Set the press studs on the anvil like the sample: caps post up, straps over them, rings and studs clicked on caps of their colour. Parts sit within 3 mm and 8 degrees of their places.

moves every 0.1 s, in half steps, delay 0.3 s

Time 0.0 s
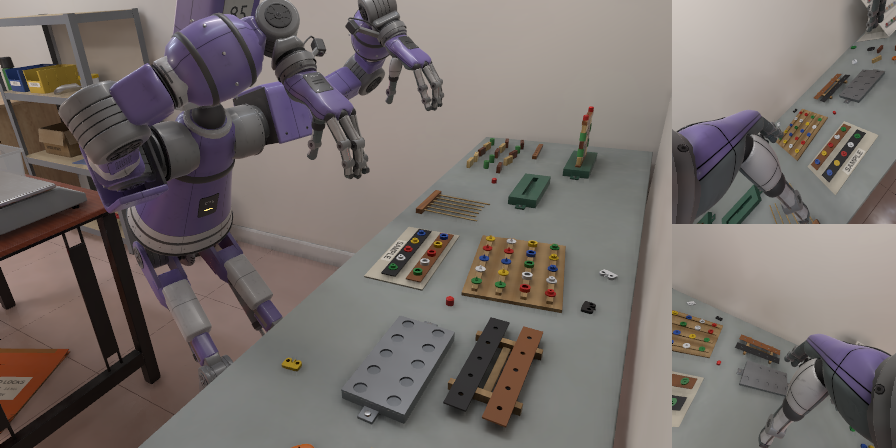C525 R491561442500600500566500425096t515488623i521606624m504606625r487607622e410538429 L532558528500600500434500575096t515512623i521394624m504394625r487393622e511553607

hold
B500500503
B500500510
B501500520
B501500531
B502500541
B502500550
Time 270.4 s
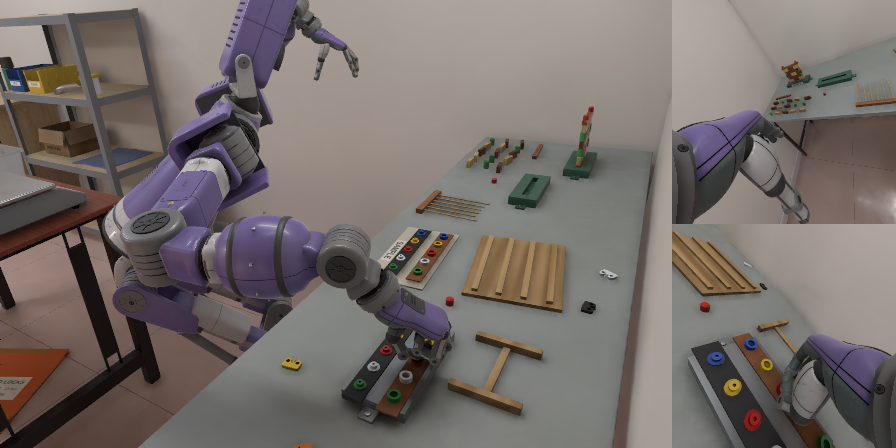C525 R519629400500600500599500488000t516541606i519551607m507545563r490543556e423583419 L492558639500600500401500487096t515512623i521394624m504394625r487393622e415553666

hold
R497500495
R490498487
R482496472t502507496i501493496m500501499r500501499e492512504
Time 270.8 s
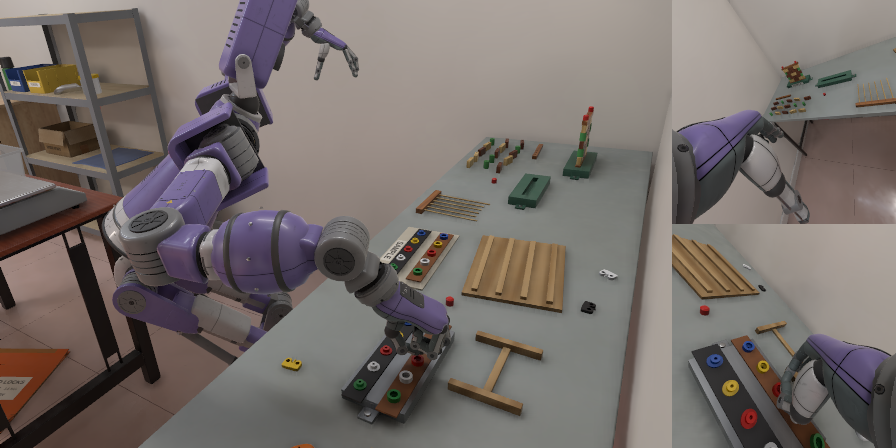C525 R519627400500600500599500488000t516541606i519551607m507545562r490543556e423583419 L492558639500600500401500487096t515512623i521394624m504394625r487393622e415553666

R475496461t502502499i501498499m500501498r500501498
R477504462t501501499i500499499m500500501r500500501
R482510472i498501500m500499504r500498503
R490516484i499499499m500498505r500498505
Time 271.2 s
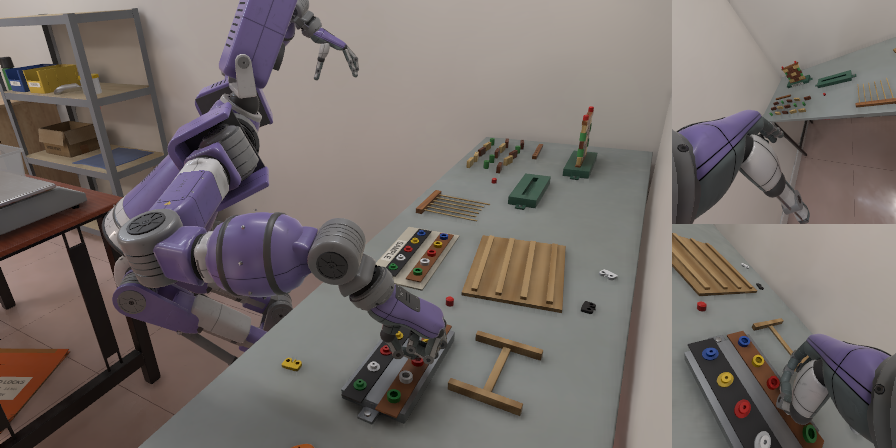C525 R515626395500600500599500488000t517541606i522550607m507546562r490544555e421585419 L492558639500600500401500487096t515512623i521394624m504394625r487393622e415553666

R495520493i500499499m500499504
R500526500
R500532500i500499499m500500502r500500501
R497538500t501505498i500496499
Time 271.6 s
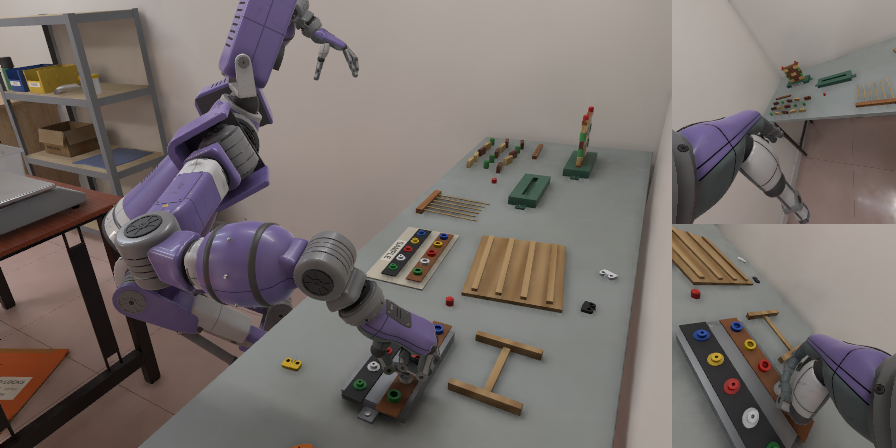C525 R513629391500600500599500488000t517540606i520551608m507544566r490542559e421585420 L492558639500600500401500487096t515512623i521394624m504394625r487393622e415553666

R496544499t502508497i500493497m500500499
R496544499t502509497m500500497r500501498
R496540499i500493498
R494524501i498494500m500500497r500501497e496488499
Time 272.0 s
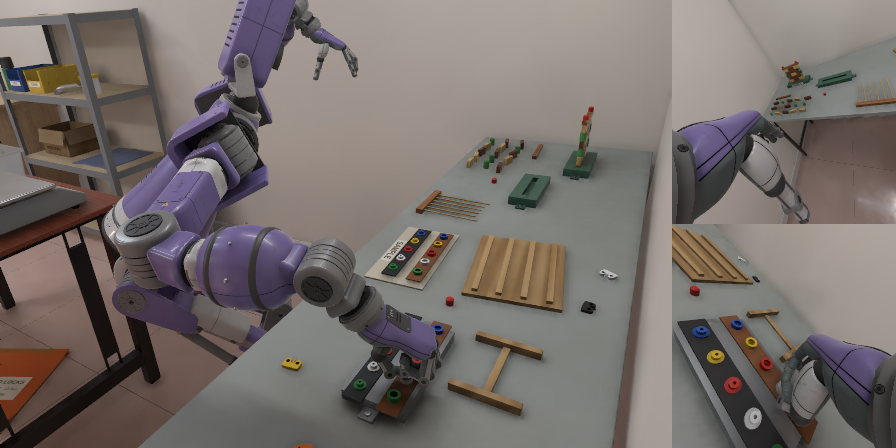C525 R514630391502600500599498488000t517540603i521551604m507544568r490542560e421585420 L492558640500600500401500487096t515512623i521394624m504394625r487393622e415553666

R493506499t503509499m500501498
R494490495i500492498
R495480496i501492497r500500499
R498480499
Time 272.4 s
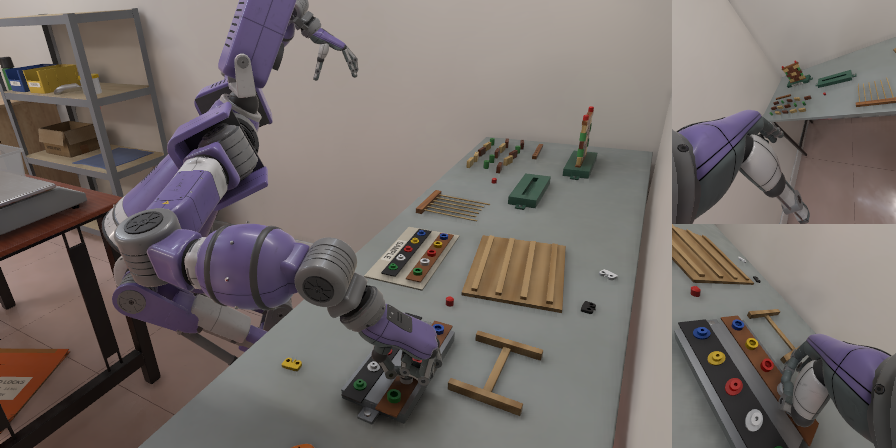C525 R514630392501600500599499488000t514541604i520550605m507544564r490543557e421583419 L492558640500600500401500487096t515512623i521394624m504394625r487393622e415553666

Rt504509495
R502498501
hold
hold
